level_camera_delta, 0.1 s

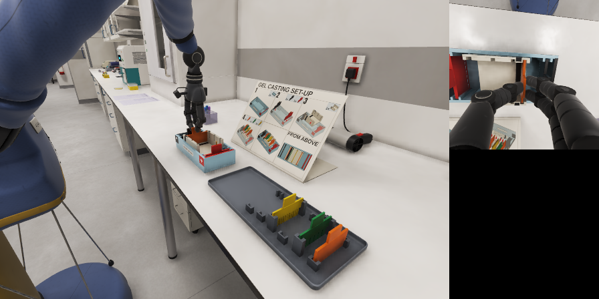R -118 287 844, -4 100 7, -54 -8 84, 0, tips 0 -11 176, 15 11 178, -15 10 178. Base. Camera 397, 0 42 91, 100 1 0

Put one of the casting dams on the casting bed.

R501504500500500500501t500518491i500486494m500485493 B500500500
